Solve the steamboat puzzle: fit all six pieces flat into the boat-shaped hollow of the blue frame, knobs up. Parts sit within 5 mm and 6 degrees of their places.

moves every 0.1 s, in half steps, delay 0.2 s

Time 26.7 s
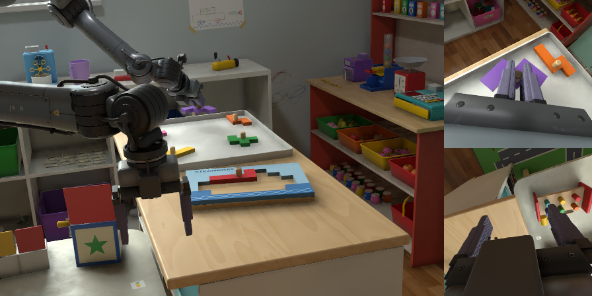C518 R464609472503600504401503486094e377551501 L474610711536559572589500455014e383529693

L504500491500504500500
L509498477500510500500e506498501
L516496454500518500500
L523496433500526500500
L531494419500532500500
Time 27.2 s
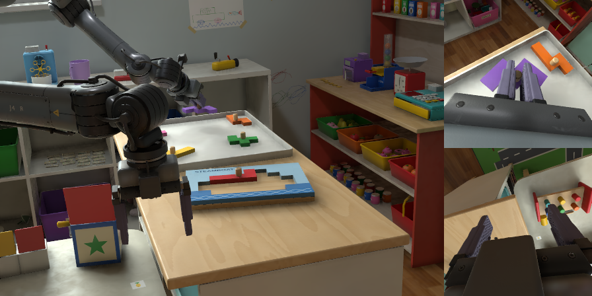C518 R464609472503600504401503486094e377551501 L475610708539559571588500452014e384529693

L535494407500536500500
L536494404500538500500e538490503
L534496403500540500500
L535496401498540500500
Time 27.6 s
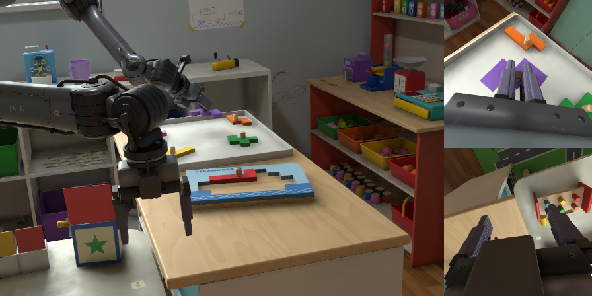C518 R464609472503600504401503486094e377550501 L481608691554559560574500433014e392525696

L534496403498538500500
L535496401500538500500
L535498401500540500500
L534498403500540500500
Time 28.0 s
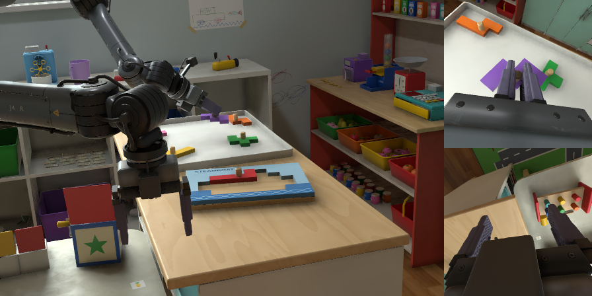C518 R464609472503600504401503486094e377550501 L489607669569559541551500414014e399524695

L532498403500540500500
L533500401498540500500
L532500403498538500500
L532500403500538502500
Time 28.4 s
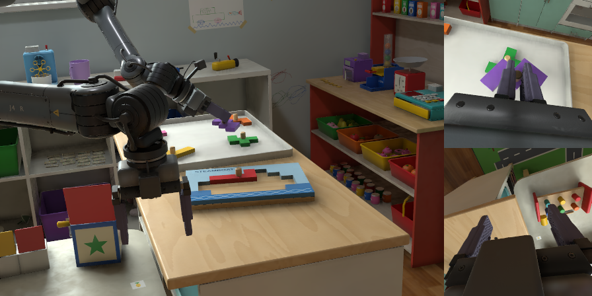C518 R464609472503600504401503486094e377550501 L495607651578559522527501404014e405527692

L533502401500540502500
L532502403500540500500
L530502402500540500500
L530502402500538500500
